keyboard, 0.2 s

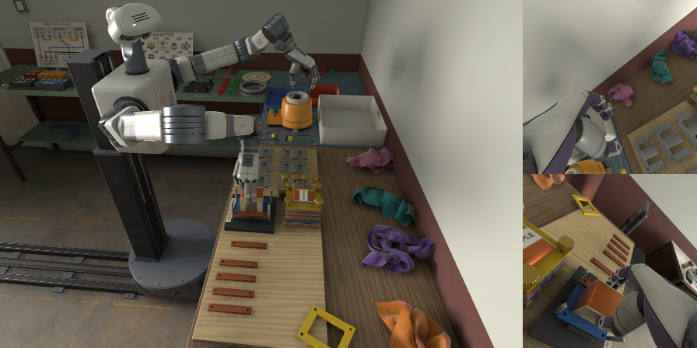R -41 694 801, -2 100 0, -10 0 -100, 50, tips 15 15 124, 24 79 126, 7 80 126, -10 43 56, -22 41 51. L 145 461 1124, 0 100 0, -99 0 10, 42, tips 15 -18 124, 24 -75 125, 6 -75 125, -10 -40 66, -22 -39 60. Base. Camera 807, -1 61 79, 100 2 0

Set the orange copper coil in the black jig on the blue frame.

R> f4 s1 x14 thumb -1 -13 6 index 0 7 2 middle 1 7 2 L> x1
